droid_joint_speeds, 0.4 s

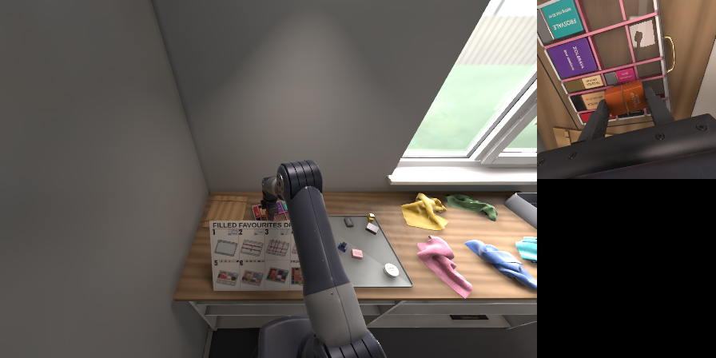R joints -14 63 65 0 47 87, 624 139 88, 10 2 -100, -95 -29 -10, 52. Torso joints 589. Base. Camera 27 153 825, 77 -1 -64, -1 -100 0

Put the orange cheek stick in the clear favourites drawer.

[-0.07, 0.10, -0.10, -0.02, -0.01, 0.17, 0.62, 0.000, 0.000, 0.000, 0.000]
